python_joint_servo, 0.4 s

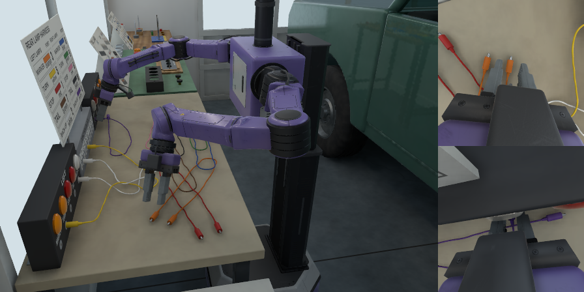R joints 88 44 87 85 -84 -81 68, 650 -227 46, 39 1 -92, 1 -100 0, 23. L joints 98 81 75 126 -85 -113 145, 448 406 60, 24 44 -86, 88 -48 0, 30. Torso joints 711. Base. Camera 423 1214 626, -16 -87 -46, -98 18 0
right.servo_j([1.528, 0.770, 1.522, 1.491, -1.472, -1.407, 1.182])
right.gripper.move(0.023)
left.servo_j([1.718, 1.418, 1.304, 2.204, -1.480, -1.977, 2.526])
left.gripper.move(0.030)
torso.move(0.711)
base.move(0.000, 0.000, 0.000)

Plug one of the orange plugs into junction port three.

right.servo_j([1.568, 0.833, 1.539, 1.626, -1.468, -1.519, 1.410])
left.servo_j([1.653, 1.398, 1.249, 2.180, -1.612, -1.859, 2.506])
torso.move(0.714)
